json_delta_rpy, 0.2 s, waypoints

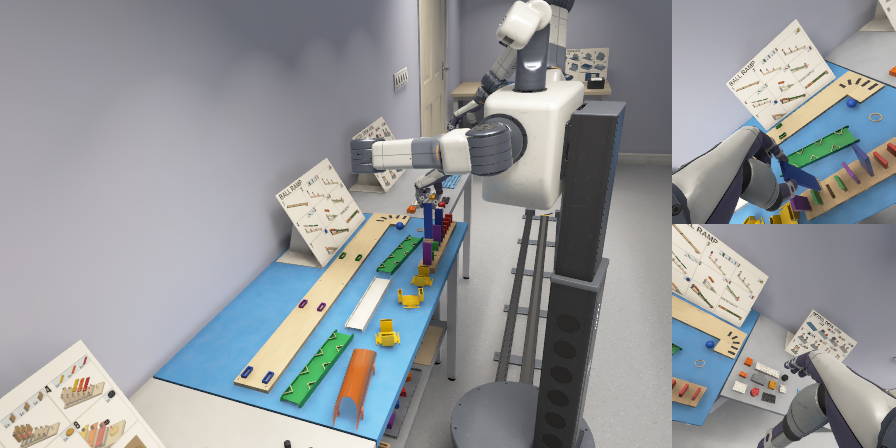R 409 -473 333, 0 0 -100, 100 0 0, 96, tips 15 -12 123, 21 106 124, 4 106 125, -13 107 122, -28 104 102. L 363 -73 211, 0 0 -100, -98 -22 0, 12, tips 15 -29 124, 16 -67 125, 6 -45 63, -10 -42 56, -22 -42 51. Base. Camera -291 1254 842, 56 -71 -42, -81 -58 -9

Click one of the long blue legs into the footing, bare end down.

{"right": {"position": {"x": 0.0, "y": 0.2, "z": 0.1}}, "left": {"position": {"x": 19.1, "y": 37.3, "z": 29.8}, "rotation": {"roll": 0.0, "pitch": 0.0, "yaw": 5.9}, "grip": 0.00, "thumb": {"thumb_x": 1.1, "thumb_y": -13.2, "thumb_z": -3.7}, "index": {"index_x": 1.2, "index_y": 12.1, "index_z": -3.4}, "middle": {"middle_x": 0.0, "middle_y": 0.0, "middle_z": -0.1}, "ring": {"ring_x": -0.5, "ring_y": 0.5, "ring_z": 0.6}, "little": {"little_x": 0.4, "little_y": 0.0, "little_z": -0.1}}}
